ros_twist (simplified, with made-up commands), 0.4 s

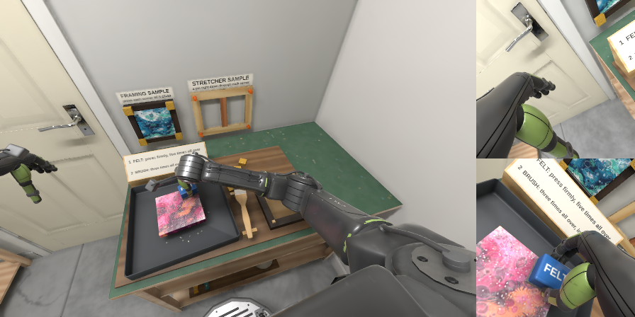R 527 9 891, -1 1 -100, 99 16 -1, 39, tips 15 19 124, 24 72 125, 6 72 125, -10 43 56, -22 42 51. L 597 388 1010, 0 0 -100, -100 0 0, 96, tips 15 12 123, 21 -106 124, 4 -106 125, -13 -107 122, -28 -104 102. Base. Camera 98 -26 1429, 66 -25 -70, -35 -94 0

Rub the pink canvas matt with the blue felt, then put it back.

right_twist: {linear: {x: -0.006, y: 0.151, z: 0.000}, angular: {x: 0.00, y: 0.00, z: 0.00}}
right_gripper: {position: 0.023}
right_thumb: {thumb_x: 0.000, thumb_y: 0.000, thumb_z: 0.000}
right_index: {index_x: 0.000, index_y: 0.000, index_z: 0.000}
right_middle: {middle_x: 0.000, middle_y: 0.000, middle_z: 0.000}
right_ring: {ring_x: 0.000, ring_y: 0.000, ring_z: 0.000}
right_little: {little_x: 0.000, little_y: 0.000, little_z: 0.000}
left_twist: {linear: {x: -0.001, y: -0.001, z: 0.001}, angular: {x: 0.00, y: 0.00, z: 0.00}}
left_gripper: {position: 0.096}
left_thumb: {thumb_x: 0.000, thumb_y: 0.000, thumb_z: 0.000}
left_index: {index_x: 0.000, index_y: 0.000, index_z: 0.000}
left_middle: {middle_x: 0.000, middle_y: 0.000, middle_z: 0.000}
left_ring: {ring_x: 0.000, ring_y: 0.000, ring_z: 0.000}
left_little: {little_x: 0.000, little_y: 0.000, little_z: 0.000}
cmd_vel: {linear: {x: 0.000, y: 0.000}, angular: {z: 0.000}}
